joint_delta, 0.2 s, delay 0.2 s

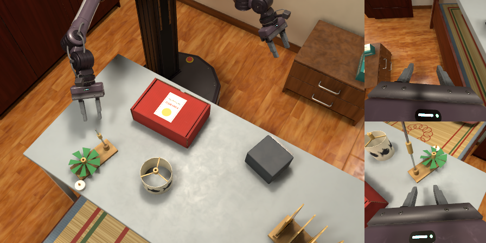R joints -43 5 64 112 -45 -27 43, 217 -612 87, 55 -42 -72, -59 -81 2, 42. L joints -7 0 -25 111 38 -60 -16, 514 120 97, 64 0 -76, 0 -100 0, 60. Torso joints 775. Base. Camera 944 -828 1205, -37 34 -87, 70 71 -2

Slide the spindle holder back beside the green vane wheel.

R519510482489517487492500 L501500499499501500500500 B500500500
